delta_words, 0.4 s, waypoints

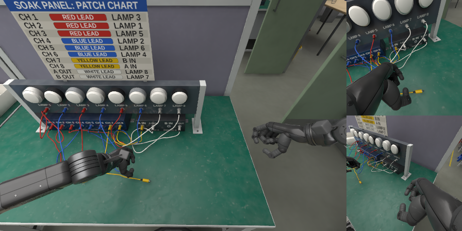R 279 457 278, -46 86 -20, -31 6 95, 13, tips 17 27 106, 17 67 108, 6 44 74, -10 40 66, -21 39 59. L -153 587 274, 38 92 -10, 8 -14 -99, 12, tips 17 -28 106, 17 -67 108, 6 -43 74, -10 -40 65, -21 -39 59. Base. Head 0 47. Camera 1485, 0 73 68, 100 0 0

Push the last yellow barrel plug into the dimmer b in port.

R right 0 tipaway 0 close 1t500500500i500500500m500500499r500500499l500500499 L right 27 down 55 near 25 tipaway 8 cw 16 tipright 2 open 1t500500500i500500500m500500499r500500500l500500500 B500500500
